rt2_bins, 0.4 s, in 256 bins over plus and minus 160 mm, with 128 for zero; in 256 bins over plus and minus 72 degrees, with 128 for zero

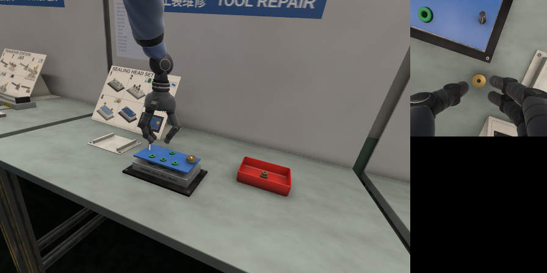R 636 -547 58, 0 0 -100, -9 100 0, 33, tips 0 -28 176, 15 27 178, -15 28 178. Base. Camera 10 -823 351, 92 15 -37, 21 -97 11

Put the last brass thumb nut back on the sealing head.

0 128 127 107 128 128 128 199 128 128 128 128 128 128 128 128 128 128 128 128
